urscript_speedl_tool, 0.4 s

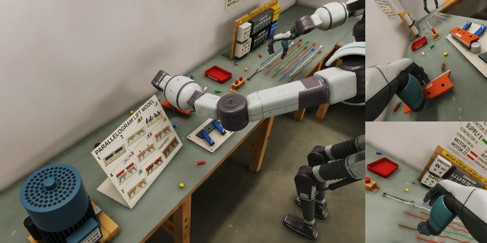R 603 932 1690, 0 100 0, -62 0 78, 64, tips 21 16 153, 34 100 155, 9 100 154. L -25 1033 1290, 0 100 -1, -49 -1 -87, 44, tips 21 -23 153, 34 -88 155, 9 -89 154. Base. Camera 1085, 0 67 74, 100 0 0

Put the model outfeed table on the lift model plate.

speedl(in_tool([0.000, 0.000, 0.000, 0.00, 0.00, 0.00]), a=5) # right
rq_move(118) # right
set_thumb([0.000, 0.000, 0.000]) # right
set_index([0.000, 0.000, 0.000]) # right
set_middle([0.000, 0.000, 0.000]) # right
speedl(in_tool([0.154, 0.051, -0.086, -0.01, 0.02, -1.24]), a=5) # left
rq_move(192) # left
set_thumb([0.000, 0.000, 0.000]) # left
set_index([0.000, 0.000, 0.000]) # left
set_middle([0.000, 0.000, 0.000]) # left
set_base([0.000, 0.000, 0.000])
